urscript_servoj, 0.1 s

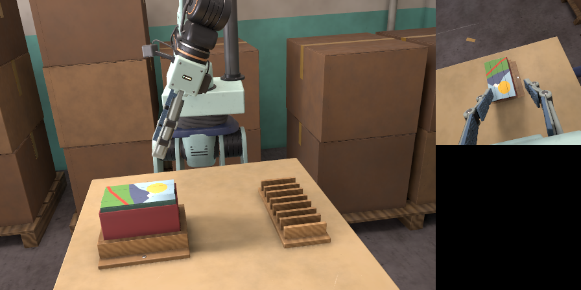R joints -11 33 -5 87 -25 62 102, 587 -45 216, 5 -42 -91, -99 -12 0, 80. Torso joints 438. Base. Camera 1363 83 516, -93 -1 -38, 1 100 -6
servoj([-0.1962, 0.5830, -0.0901, 1.5110, -0.4400, 1.0895, 1.7825])
rq_move(108)
set_torso([0.438])
set_base([0.000, 0.000, 0.0000])

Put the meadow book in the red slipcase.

servoj([-0.2045, 0.5678, -0.0883, 1.4850, -0.4324, 1.1343, 1.7722])
rq_move(109)
set_base([0.000, 0.000, 0.0001])
